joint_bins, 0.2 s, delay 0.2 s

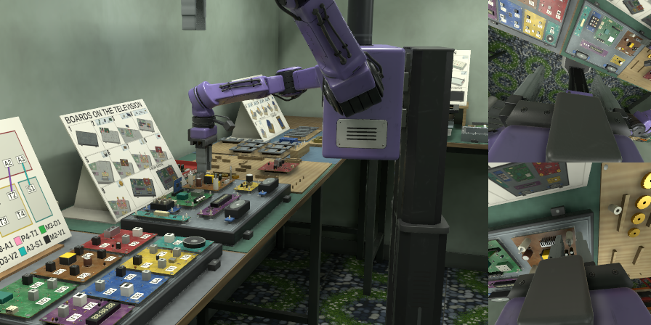R joints 72 60 98 109 -69 -103 93, 475 -251 876, 0 0 -100, -20 -98 0, 26. L joints 153 41 66 92 10 -139 102, 406 196 1287, 0 0 -100, 0 -100 0, 94. Torso joints 748. Base. Camera 132 1513 1275, 12 -97 -21, -99 -13 1

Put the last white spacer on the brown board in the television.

140 137 129 128 144 118 124 70 128 128 128 128 128 128 128 255 128 128 128 128
